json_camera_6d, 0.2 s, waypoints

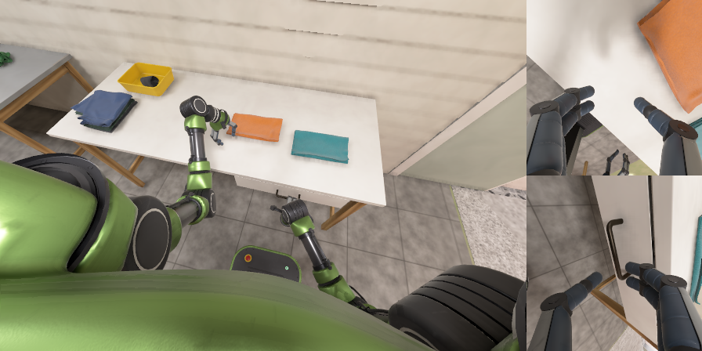R 127 143 862, 16 -23 96, 29 -92 -26, 32, tips 0 -25 146, 12 24 147, -12 24 147. L -177 -183 851, 8 44 90, 81 -55 20, 55, tips 0 37 146, 12 -35 146, -12 -35 146. Base. Camera 1583, 0 -48 -88
{"right": {"position": [0.127, 0.143, 0.862], "rotation": [-0.944, -0.320, 0.078, 0.290, -0.920, -0.262], "gripper": 0.032, "thumb": [0.000, -0.025, 0.146], "index": [0.012, 0.024, 0.147], "middle": [-0.012, 0.024, 0.147]}, "left": {"position": [-0.177, -0.183, 0.851], "rotation": [-0.580, -0.711, 0.398, 0.811, -0.549, 0.201], "gripper": 0.055, "thumb": [0.000, 0.037, 0.146], "index": [0.012, -0.035, 0.146], "middle": [-0.012, -0.035, 0.146]}, "base": [0.000, 0.000, 0.000]}

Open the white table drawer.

{"right": {"position": [0.122, 0.138, 0.879], "rotation": [-0.975, -0.198, 0.106, 0.158, -0.940, -0.302], "gripper": 0.032, "thumb": [0.000, -0.025, 0.146], "index": [0.012, 0.024, 0.147], "middle": [-0.012, 0.024, 0.147]}, "left": {"position": [-0.180, -0.207, 0.873], "rotation": [-0.592, -0.707, 0.387, 0.802, -0.563, 0.200], "gripper": 0.055, "thumb": [0.000, 0.037, 0.146], "index": [0.012, -0.035, 0.146], "middle": [-0.012, -0.036, 0.146]}, "base": [-0.001, 0.000, 0.000]}
